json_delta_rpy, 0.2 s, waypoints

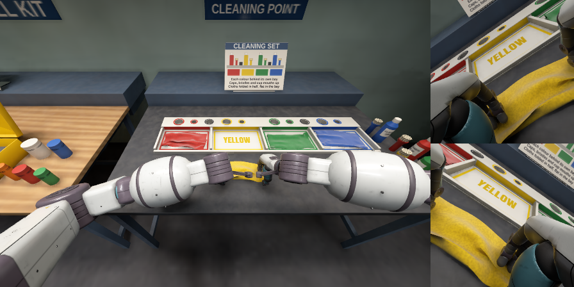R 583 -218 25, -2 0 -100, 100 -1 -2, 36, tips 21 30 153, 30 86 154, 6 86 154. L 582 -32 26, -2 -1 -100, -100 0 2, 36, tips 21 -30 153, 30 -86 155, 6 -86 154. Base. Head 0 46. Camera 202 0 633, 70 0 -72, 0 -100 0

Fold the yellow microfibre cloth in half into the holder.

{"right": {"position": {"x": 0.1, "y": 0.8, "z": -0.6}, "rotation": {"roll": 0.0, "pitch": -1.6, "yaw": 0.0}, "grip": 0.31, "thumb": {"thumb_x": 0.2, "thumb_y": 0.0, "thumb_z": 0.0}, "index": {"index_x": 0.0, "index_y": -0.2, "index_z": 0.0}}, "left": {"position": {"x": -0.5, "y": 0.0, "z": -2.0}, "rotation": {"roll": 0.0, "pitch": -1.5, "yaw": 0.0}, "thumb": {"thumb_x": 0.2, "thumb_y": -0.1, "thumb_z": 0.2}, "middle": {"middle_x": 0.0, "middle_y": -0.7, "middle_z": 0.0}}, "base": {"forward": 0.0, "left": 0.1, "turn_left": 0.0}, "head": {"pan": 0.1, "tilt": 0.0}}
